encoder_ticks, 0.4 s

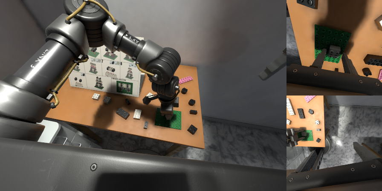R joints 159 47 -128 126 -81 44 147, 371 -351 323, 0 0 -100, 18 -98 0, 110. L joints 100 -7 -107 110 -56 -2 112, 366 -94 38, -2 -24 -97, 100 -8 0, 47. Torso joints 636. Camera 121 7 539, 55 6 -83, 10 -99 0
3856,2587,596,3482,1127,2553,3719,110,3184,1968,825,3300,1410,2022,3317,47,636

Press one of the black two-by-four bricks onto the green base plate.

3855,2587,596,3482,1127,2552,3718,110,3244,2022,811,3355,1420,2117,3071,74,636
